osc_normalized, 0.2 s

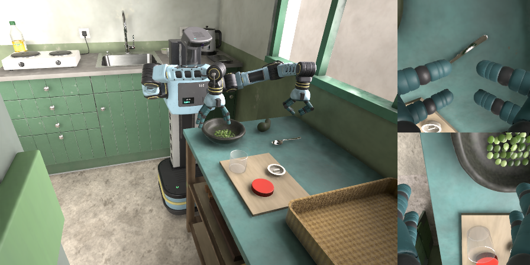R 498 -28 142, 0 0 -100, 0 100 0, 112, tips 19 -66 131, 19 66 131, -19 66 131, -19 -66 131. L 507 399 124, 7 -2 -100, 45 89 1, 22, tips 19 19 109, 19 -19 109, -19 -19 109, -19 19 109. Base. Camera 1383 -384 633, -82 27 -50, 30 95 2

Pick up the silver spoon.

[0.000, 0.000, 0.000, 0.000, 0.000, 0.000, -1.00, 0.000, 0.000, 0.000, 0.000, 0.000, 0.000, 0.000, 0.000, 0.000, 0.000, 0.000, 0.000, 0.033, 0.017, -0.009, -0.001, 0.011, -0.348, 0.62, 0.000, 0.000, 0.000, 0.000, 0.000, 0.000, 0.000, 0.000, 0.000, 0.000, 0.000, 0.000, 0.000, 0.000, 0.000]
